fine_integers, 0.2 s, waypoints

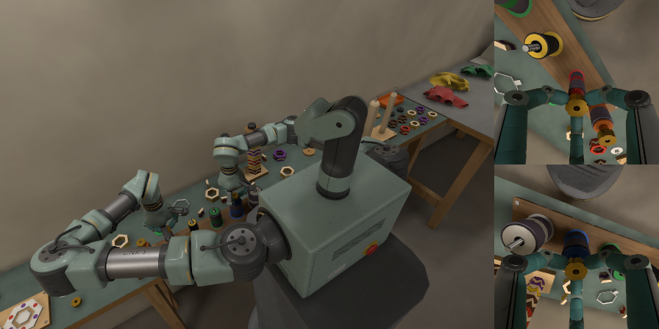R 392 75 116, 0 0 -100, 19 98 0, 25, tips 0 -22 132, 18 10 132, -17 10 133. L 395 338 115, 0 0 -100, -99 11 0, 26, tips 0 21 132, 18 -10 132, -19 -11 132. Base. Camera -229 330 924, 64 -33 -69, -52 -85 -7
39203,7495,11583,-2993,-31232,51,2543,0,-2175,13168,1790,963,13214,-1750,983,13274,39458,33750,11520,20987,-23361,-11,2577,0,2088,13226,1763,-1020,13226,-1859,-1062,13242,0,0,0

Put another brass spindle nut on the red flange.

39203,7495,11583,5202,-30940,82,2912,0,-2426,13170,2041,1068,13213,-1911,1076,13274,39341,33741,11575,26312,-17101,-78,3009,0,2330,13223,2026,-1167,13227,-2113,-1163,13243,1,23,-2
